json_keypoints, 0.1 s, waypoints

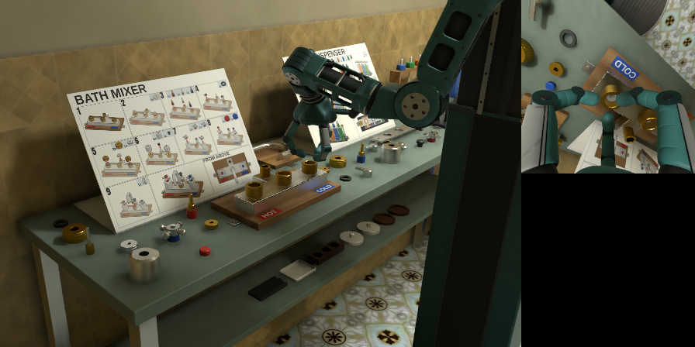R 98 -359 81, 1 -1 -100, 99 11 1, 28, tips 0 -23 136, 19 11 136, -19 11 136. Base. Camera 1042 366 526, -67 -64 -38, -69 72 1
{"arm": {"points": [97.4, -358.1, 200.9, 74.2, -362.0, 80.8, 122.2, -356.6, 81.0], "thumb": [0.0, -23.5, 136.4], "index": [18.6, 10.7, 136.2], "middle": [-19.5, 11.2, 136.3]}, "base": [0.0, 0.0, 0.000]}

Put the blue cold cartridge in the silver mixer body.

{"arm": {"points": [26.6, -363.7, 206.2, 0.7, -366.7, 86.2, 52.5, -361.3, 86.2], "thumb": [0.0, -24.6, 136.3], "index": [21.3, 11.7, 136.3], "middle": [-21.4, 11.9, 136.3]}, "base": [-0.4, 0.0, -0.001]}
